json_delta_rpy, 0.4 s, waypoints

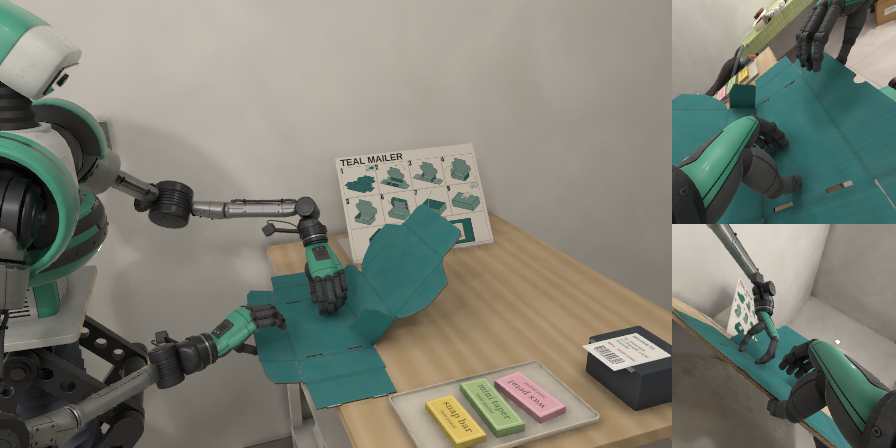R 380 -3 33, 73 30 -61, 56 24 79, 47, tips 16 14 125, 21 76 125, 4 76 125, -13 77 122, -28 79 109. L 519 109 17, -1 0 -100, -7 100 0, 46, tips 17 -14 124, 21 -75 125, 4 -75 125, -13 -77 122, -27 -79 109. Base. Camera 271 -985 624, 25 91 -35, 96 -28 -5

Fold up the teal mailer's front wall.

{"right": {"position": {"x": 16.9, "y": 1.6, "z": 28.3}, "rotation": {"roll": -2.5, "pitch": 6.3, "yaw": 0.0}, "grip": 0.36, "thumb": {"thumb_x": -0.4, "thumb_y": 6.0, "thumb_z": -0.9}, "index": {"index_x": 0.0, "index_y": -0.1, "index_z": 0.0}, "middle": {"middle_x": 0.0, "middle_y": -0.3, "middle_z": 0.0}, "ring": {"ring_x": 0.0, "ring_y": -0.3, "ring_z": 0.0}, "little": {"little_x": 0.0, "little_y": 0.1, "little_z": 0.0}}, "left": {"position": {"x": -1.3, "y": 1.3, "z": -13.4}, "rotation": {"roll": -0.5, "pitch": 0.2, "yaw": -0.2}, "grip": 0.31, "thumb": {"thumb_x": -2.0, "thumb_y": -10.2, "thumb_z": -1.0}, "index": {"index_x": 0.1, "index_y": 1.9, "index_z": 0.0}, "middle": {"middle_x": 0.0, "middle_y": 0.5, "middle_z": 0.0}, "ring": {"ring_x": 0.0, "ring_y": 0.2, "ring_z": 0.0}, "little": {"little_x": 0.0, "little_y": 0.1, "little_z": 0.0}}, "base": {"forward": -0.2, "left": -0.2, "turn_left": 0.0}}
